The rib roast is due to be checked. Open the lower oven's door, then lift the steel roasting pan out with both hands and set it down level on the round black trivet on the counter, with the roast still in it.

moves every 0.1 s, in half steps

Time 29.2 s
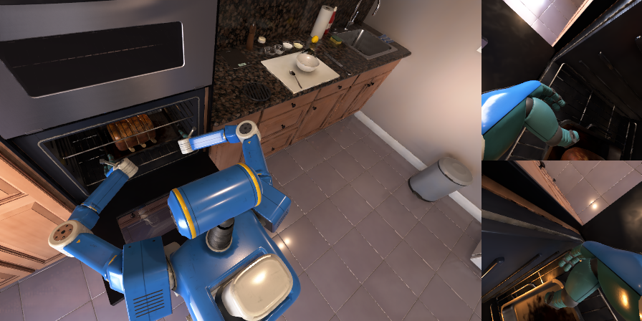C555 R458751463446525580552585509058t515510624i521583625m504583625e539680412 L372751405447524581529416545057t515489624i521418625m504417625e389710301

R483502525502498501500 L485502526502502501500
R471508546 L473506547
R461510558502496504500 L466508559504504500500
R457512565502496504500 L462510566504504500500
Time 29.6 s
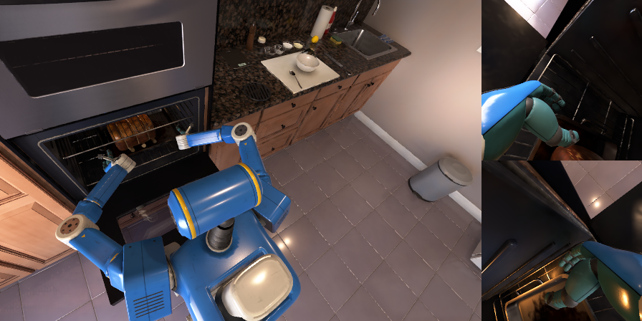C555 R453752470445523580551585511058t515510624i521583625m504583625e535683412 L368752413448523582530415543057t515489624i521418625m504417625e392710307

R457510565502494504500 L460508565504504500500
R459508559503494502500 L462506561503504502500
R462504557505494503500 L462502557505506503500
R467500548504492505500 L466500550508508502500
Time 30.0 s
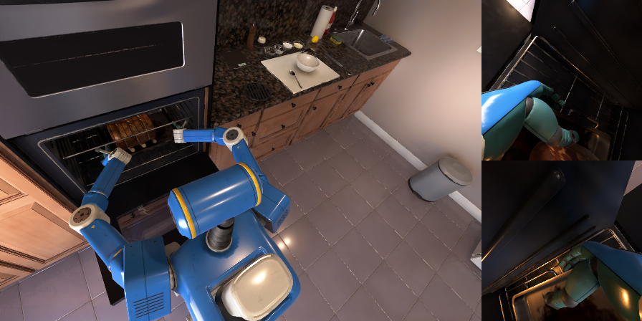C555 R445754482441521578549586514058t515510624i521583625m504583625e526689409 L361754425450521584532414540057t515489624i521418625m504417625e398710316

R471498546505490507500 L469496545508510502500
R474494540507488508500 L472494539511512502500
R476496537508488509500 L474494536512512503500
R477496535511490509500 L472496532515512502500
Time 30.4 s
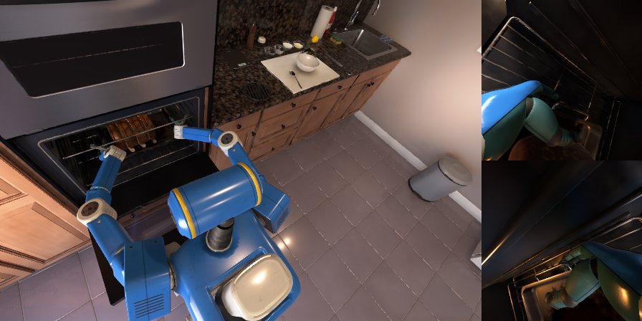C555 R439754491434514574543588522058t515510624i521583625m504583625e521694407 L355754435457514589536412531057t515489624i521418625m504417625e403710322

R476496533514490508500 L475494532514512504500
R478496529515492506500 L476494530514512504500
R480496526513492505500 L481496528512510503500
R481496517508494507500m500500501 L490496524511508502500
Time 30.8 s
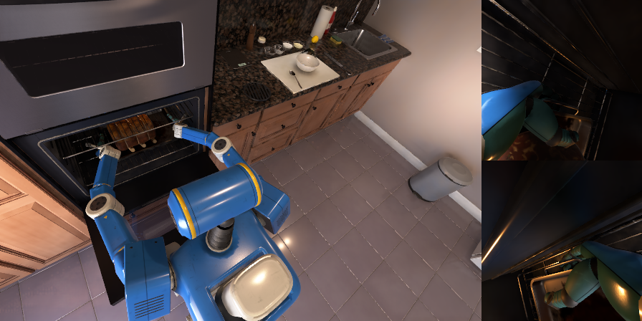C555 R435753496430506572539587530058t515510624i521584625m504583625e514700403 L350753440463506593539411522057t515489624i521417625m504417625e408710327

R483494509502494508500 L501494519
R488494500499496506500i500499501 L507494511503502502500
R491494495497496505500i500498501 L510494506
R493494492 L511494504m499500500
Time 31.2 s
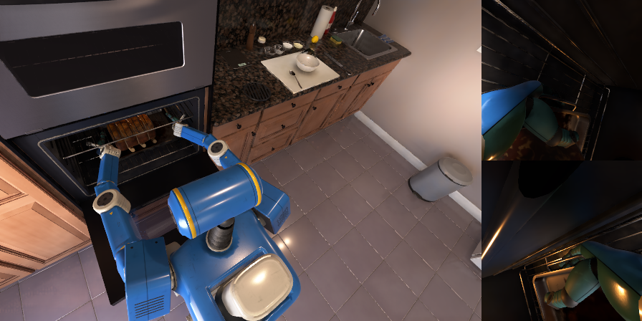C555 R432753498428504570535588531058t515510624i521584626m505583626e510703400 L350753443464504593540410519057t515489624i521417625m505416625e412709332

R492492491498498503500m499499500 L511494504
R492492491498498503500 L511494504m499501500
hold
Lm499502500
